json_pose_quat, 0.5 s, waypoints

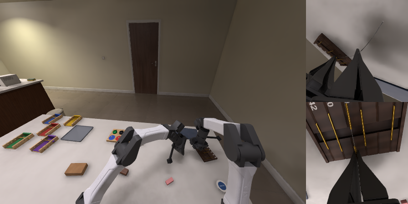R 418 -308 31, -5 10 -99, -96 -29 2, 3. L 371 -172 38, 9 -62 -78, 66 62 -42, 0. Camera -69 5 672, 87 5 -48, 5 -100 0
{"right": {"position": [0.418, -0.308, 0.031], "rotation": [0.025, -0.803, 0.594, 0.050], "gripper": 0.003}, "left": {"position": [0.371, -0.172, 0.038], "rotation": [0.159, 0.321, 0.886, -0.295], "gripper": 0.000}}

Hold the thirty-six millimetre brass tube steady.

{"right": {"rotation": [0.026, -0.803, 0.594, 0.049], "gripper": 0.002}}
